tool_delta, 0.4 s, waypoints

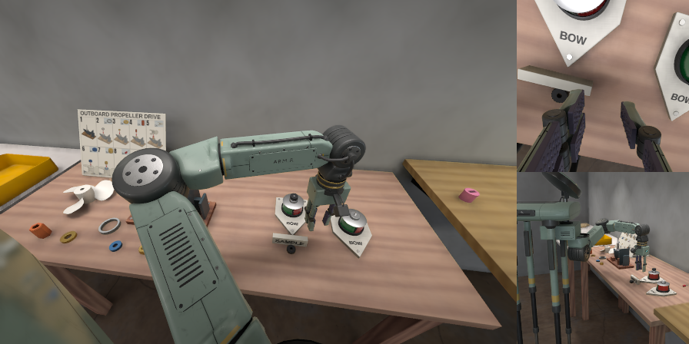R 172 441 341, 1 100 1, 99 -1 12, 37. Base. Camera 561, 0 61 79, 100 0 0

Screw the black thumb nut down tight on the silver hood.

R480429546501499501500 B500500500
